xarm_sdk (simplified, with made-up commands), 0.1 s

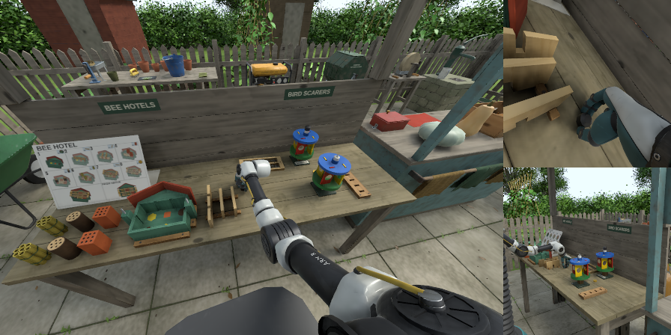R 644 -157 15, 0 0 -100, 91 42 0, 26, tips 15 25 124, 24 66 125, 6 66 125, -10 40 66, -21 39 59. Base. Camera 81 -28 689, 70 -22 -68, -30 -95 0
arm.set_servo_cartesian([644.0, -157.4, 14.9, 180.0, -0.1, 114.8])
arm.set_gripper_position(232)
arm.move_thumb(15.2, 24.6, 124.5)
arm.move_index(24.2, 65.8, 125.4)
arm.move_middle(6.2, 65.7, 125.3)
arm.move_ring(-9.6, 40.3, 65.9)
arm.move_little(-21.0, 39.1, 59.4)
base.move(0.0, 0.0, 0.0)

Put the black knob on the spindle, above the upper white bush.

arm.set_servo_cartesian([644.1, -157.5, 14.6, 180.0, -0.1, 114.8])
arm.set_gripper_position(164)
arm.move_thumb(15.1, 28.1, 124.4)
arm.move_index(24.2, 60.8, 125.4)
arm.move_middle(6.2, 62.1, 125.3)
arm.move_little(-21.6, 39.2, 58.9)
